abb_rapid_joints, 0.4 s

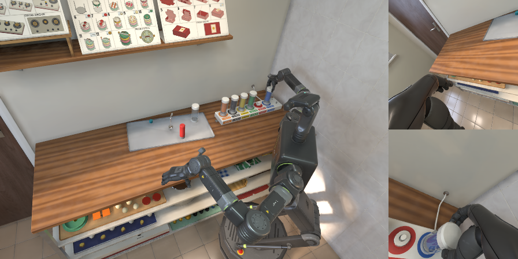R joints 103 116 -87 70 70 -65 18, 138 -848 1014, 0 0 -100, 43 -90 0, 51, tips 14 12 124, 24 78 125, 7 78 125, -9 40 58, -21 41 52. L joints 118 66 -100 103 81 -71 38, 509 338 1110, 0 0 -100, -100 0 0, 96, tips 15 12 123, 21 -106 124, 4 -106 125, -13 -107 122, -28 -104 102. Torso joints 303. Base. Camera 267 958 2064, 20 -71 -68, -95 -31 4
T_ROB_R: MoveAbsJ [102.7,116.2,-86.9,69.6,69.6,-65.1,18.5], vmax, fine, tool0;
T_ROB_R: g_MoveTo 50.9;
T_ROB_R: Set_thumb [13.9,12.0,124.3];
T_ROB_R: Set_index [24.1,77.7,125.4];
T_ROB_R: Set_middle [6.6,78.0,125.1];
T_ROB_R: Set_ring [-9.4,40.2,57.6];
T_ROB_R: Set_little [-21.5,40.7,52.5];
T_ROB_L: MoveAbsJ [117.7,66.3,-100.4,102.6,80.7,-71.0,38.2], vmax, fine, tool0;
T_ROB_L: g_MoveTo 96.0;
T_ROB_L: Set_thumb [15.1,12.0,123.1];
T_ROB_L: Set_index [21.1,-105.7,124.2];
T_ROB_L: Set_middle [4.0,-106.2,125.3];
T_ROB_L: Set_ring [-12.5,-106.9,121.5];
T_ROB_L: Set_little [-28.1,-104.4,102.2];
Set_torso [302.7];
Set_base [0.0,0.0,0.0];

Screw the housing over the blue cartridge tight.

T_ROB_R: MoveAbsJ [97.1,106.6,-87.3,68.2,50.2,-86.7,74.5], vmax, fine, tool0;
T_ROB_R: g_MoveTo 36.2;
T_ROB_R: Set_thumb [17.3,28.9,122.3];
T_ROB_R: Set_index [23.1,69.2,124.3];
T_ROB_R: Set_middle [6.4,69.3,123.1];
T_ROB_R: Set_ring [-10.4,41.4,56.5];
T_ROB_R: Set_little [-21.4,41.3,51.6];
T_ROB_L: MoveAbsJ [117.7,66.3,-100.4,102.5,80.7,-71.0,38.2], vmax, fine, tool0;
Set_base [-0.1,-0.1,0.0];
